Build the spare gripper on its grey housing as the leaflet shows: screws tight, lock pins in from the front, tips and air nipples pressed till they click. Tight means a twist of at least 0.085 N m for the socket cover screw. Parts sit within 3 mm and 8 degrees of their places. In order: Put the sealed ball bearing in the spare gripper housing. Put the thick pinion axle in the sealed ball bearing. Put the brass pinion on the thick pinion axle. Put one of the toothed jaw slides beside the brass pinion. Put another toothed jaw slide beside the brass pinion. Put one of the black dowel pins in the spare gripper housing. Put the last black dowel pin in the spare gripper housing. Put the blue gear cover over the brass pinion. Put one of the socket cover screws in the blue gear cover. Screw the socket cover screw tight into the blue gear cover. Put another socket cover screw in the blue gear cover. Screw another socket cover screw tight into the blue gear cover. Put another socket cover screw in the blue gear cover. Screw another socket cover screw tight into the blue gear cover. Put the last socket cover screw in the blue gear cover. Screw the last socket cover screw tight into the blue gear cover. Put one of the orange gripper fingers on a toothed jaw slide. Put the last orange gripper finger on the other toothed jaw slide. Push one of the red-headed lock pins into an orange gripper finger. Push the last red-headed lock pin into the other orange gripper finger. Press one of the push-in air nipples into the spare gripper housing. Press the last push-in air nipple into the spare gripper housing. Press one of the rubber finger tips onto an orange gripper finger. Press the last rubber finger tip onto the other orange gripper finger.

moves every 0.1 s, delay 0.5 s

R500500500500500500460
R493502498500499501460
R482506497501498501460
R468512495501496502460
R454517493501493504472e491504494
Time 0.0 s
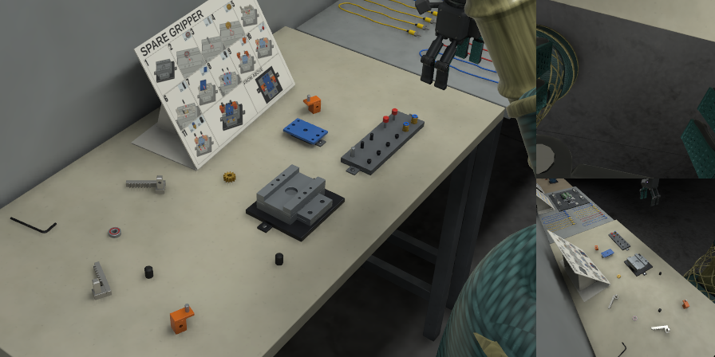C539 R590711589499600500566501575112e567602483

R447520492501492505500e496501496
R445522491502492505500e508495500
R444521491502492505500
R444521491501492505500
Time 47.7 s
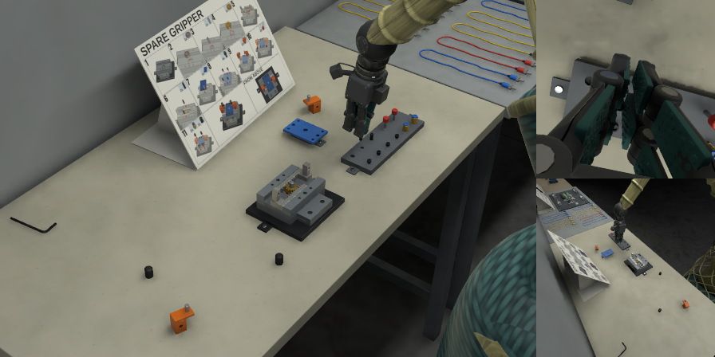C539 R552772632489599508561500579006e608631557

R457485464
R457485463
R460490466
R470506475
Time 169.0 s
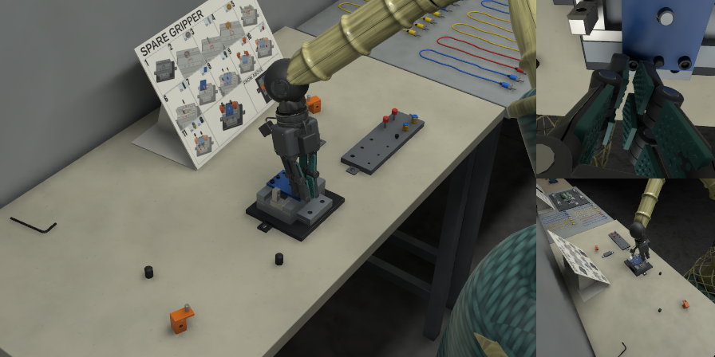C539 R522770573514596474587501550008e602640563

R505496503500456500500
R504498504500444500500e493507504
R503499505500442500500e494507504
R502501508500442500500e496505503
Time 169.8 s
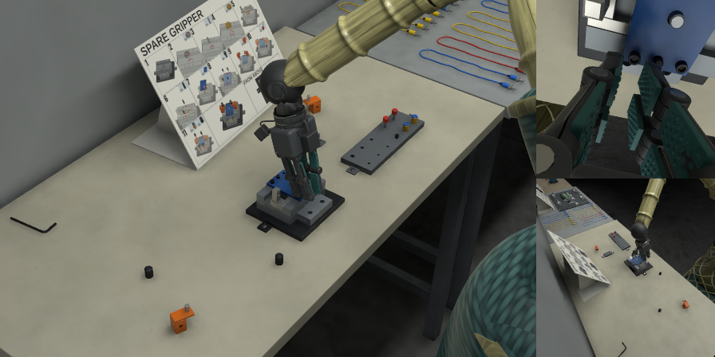C539 R523769574524596483557500582017e602640563

R495500506500442500500e518501505
R495500504500442500500e524503507
R494499502500442501500e529506508
R493500501500443501500e531509509
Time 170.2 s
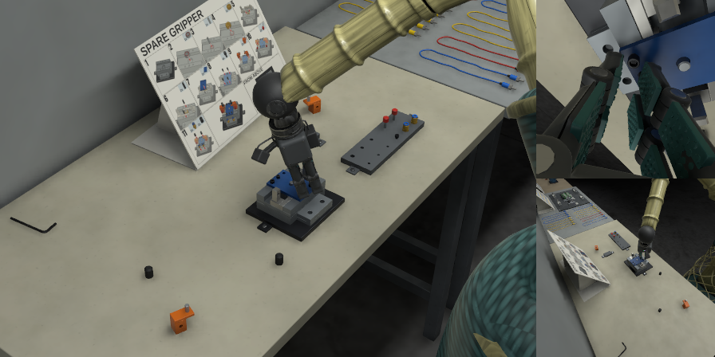C539 R524770577528596509471500596017e602642564

R493501500500446500483e532512511
R495502499500461500500e525511509
R498501499500483501500
hold
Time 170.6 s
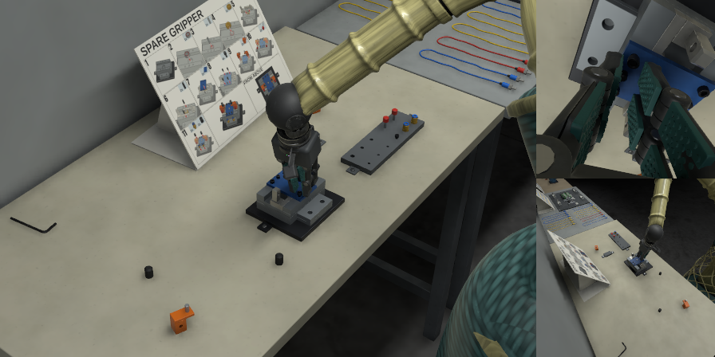C539 R522770580515596526412501548017e609643566

hold
R502501500500514500500
R505501500500536500500e477491493
R506501499500551499500e470490491
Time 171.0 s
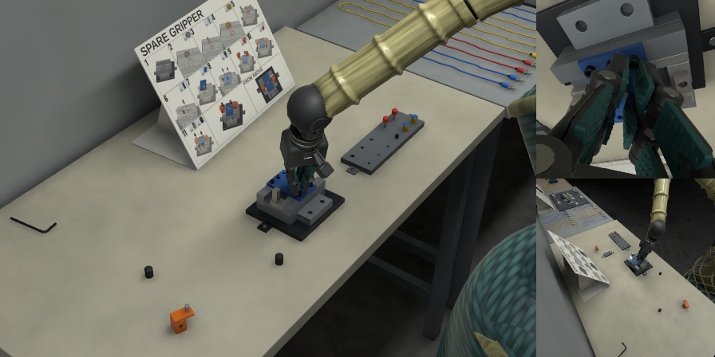C539 R519770580492595529404501471008e621647571

R507501498500557500500e468492491
R507501496501559500500e471493492
R506501495501559500500e474496493
R505501493501559500500e479497494
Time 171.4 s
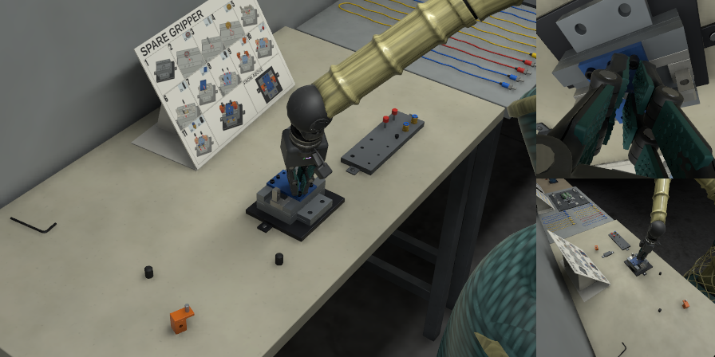C539 R519770580494595529402500479008e621647570

R504501493501558500500e484499495
R502501492500558500500e489499497
R500501492500559499500e493499498
R498501492501560499500e497498498
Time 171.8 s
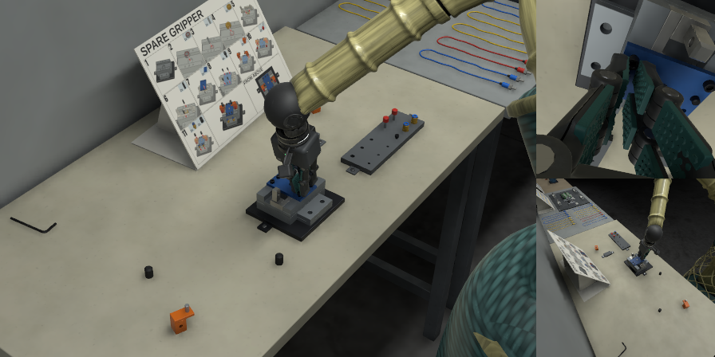C539 R522770579520596522425500566008e608643566

R497501493501558500500e502497498
R495501494501558500500e505494497
R494501495500559500500e507491495
R495501497500547500500e506491495
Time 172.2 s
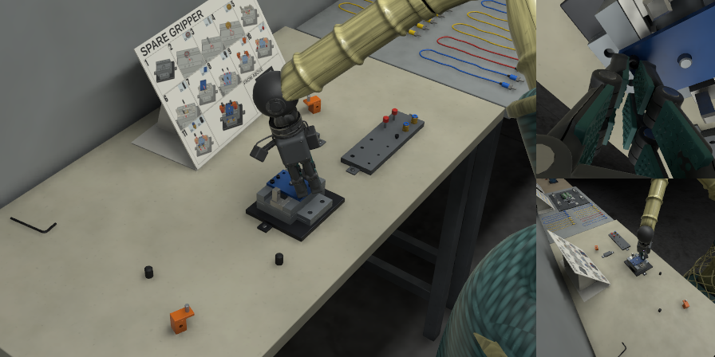C539 R524770576529596498505500600008e602643565

R497501499500524499500e502495497
hold
hold
R500500500500499500510
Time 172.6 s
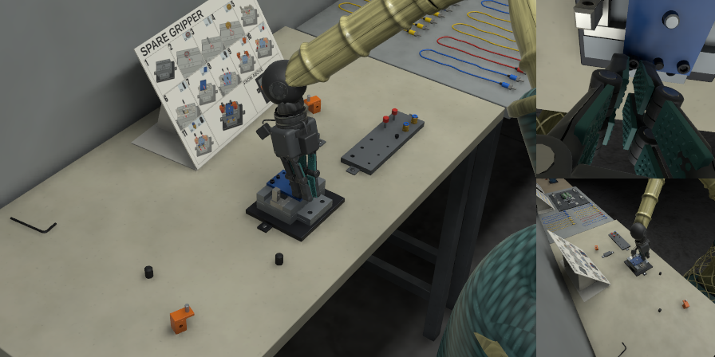C539 R523770573519596478574500567008e603641564

R500500500500499500509
hold
R500500500
R500499500500497500500
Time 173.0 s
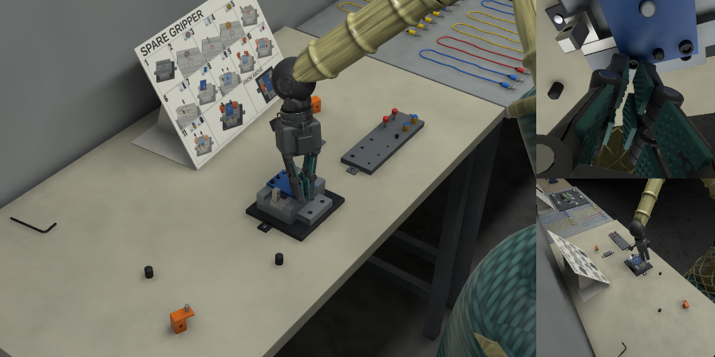C539 R521770572509596472596500529008e604639562

R502498501500477500500
R505497502500454501500e496507504
R505498504500444500500e495508504
R504499506501442500500e494506503
